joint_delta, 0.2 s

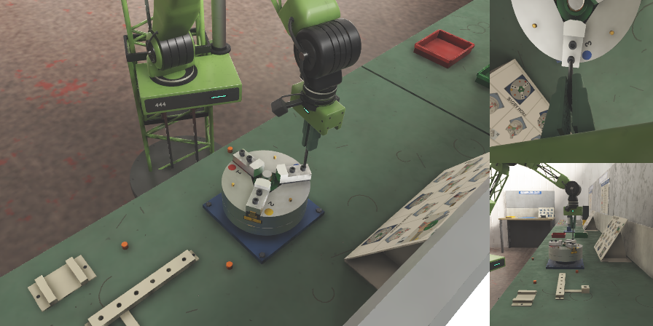R joints -16 26 97 0 57 90, 784 213 197, 0 0 -100, -96 -29 0, 5. Torso joints 567. Base. Camera 1393 -103 838, -67 19 -72, 25 97 2

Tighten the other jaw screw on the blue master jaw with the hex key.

R501500500502503293495 B500500500
